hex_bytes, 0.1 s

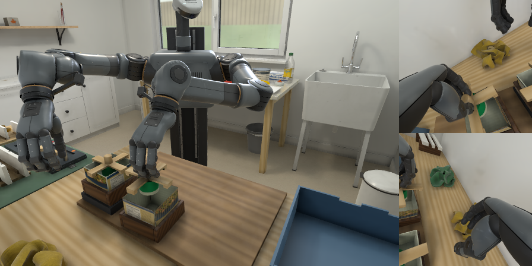R -333 275 489, 11 99 3, 15 1 -99, 40, tips 17 19 124, 26 75 125, 6 75 125, -15 75 121. L -125 301 487, -4 100 -3, 36 4 93, 14, tips 17 -32 123, 25 -62 125, 6 -62 124, -14 -58 121. Camera 467, 0 40 92, 100 1 0

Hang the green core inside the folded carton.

80080080080080080095A8008008008008008008008008008008008007F980B8557FA81480DFFF800800800800800800800800800800800800
